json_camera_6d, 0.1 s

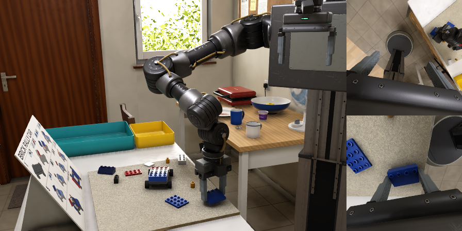R 128 251 1079, 3 97 26, 85 -16 50, 62. L 350 -148 897, 3 97 26, -82 -12 56, 110. Base. Camera 560, -3 -97 -25
{"right": {"position": [0.128, 0.251, 1.079], "rotation": [-0.519, -0.204, 0.830, 0.854, -0.157, 0.495], "gripper": 0.062}, "left": {"position": [0.350, -0.148, 0.897], "rotation": [-0.572, 0.225, -0.789, -0.820, -0.123, 0.559], "gripper": 0.110}, "base": [0.000, 0.000, 0.000]}

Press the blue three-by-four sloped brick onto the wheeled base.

{"right": {"position": [0.107, 0.225, 1.097], "rotation": [-0.747, -0.149, 0.647, 0.664, -0.211, 0.718], "gripper": 0.052}, "left": {"position": [0.350, -0.148, 0.897], "rotation": [-0.571, 0.225, -0.789, -0.820, -0.123, 0.559], "gripper": 0.110}, "base": [0.000, 0.000, 0.000]}
